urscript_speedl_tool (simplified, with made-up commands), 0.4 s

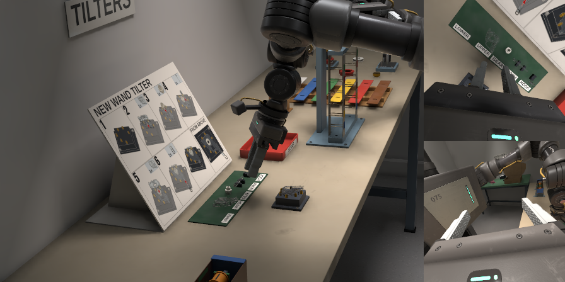R 365 317 1673, 7 7 -99, -100 0 -7, 110. L 55 597 1490, -37 93 -4, -12 0 99, 32. Base. Camera 672, -2 33 94, 100 6 0

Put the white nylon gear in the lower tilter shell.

right: speedl(in_tool([0.000, 0.000, 0.000, 0.00, 0.00, 0.00]), a=5)
right: rq_move(0)
left: speedl(in_tool([0.091, 0.067, 0.065, 0.07, -0.09, -0.16]), a=5)
left: rq_move(181)
set_base([0.000, 0.000, 0.000])
